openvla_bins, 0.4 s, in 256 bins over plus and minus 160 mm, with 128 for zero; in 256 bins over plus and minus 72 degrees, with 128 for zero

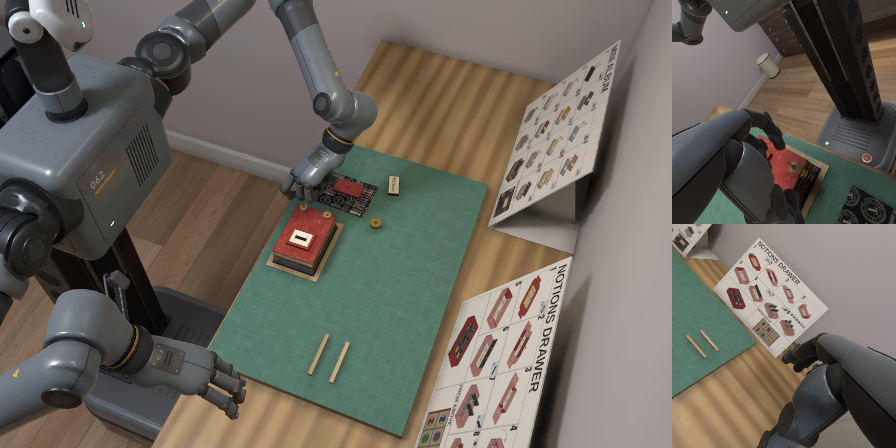R -200 232 944, -1 58 81, 99 11 -7, 96, tips 17 -13 122, 29 106 123, 6 107 125, -18 107 121. L -55 -67 1407, 1 59 81, 79 -50 36, 30, tips 17 -15 108, 27 -79 109, 6 -44 75, -13 -40 66. Base. Camera 1205, 0 -59 -81

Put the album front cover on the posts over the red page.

128 128 128 128 128 128 255 128 128 128 128 128 128 128 128 128 128 128 128 173 104 171 129 101 91 75 128 127 128 128 129 128 128 128 128 128 128 128 128 128 128
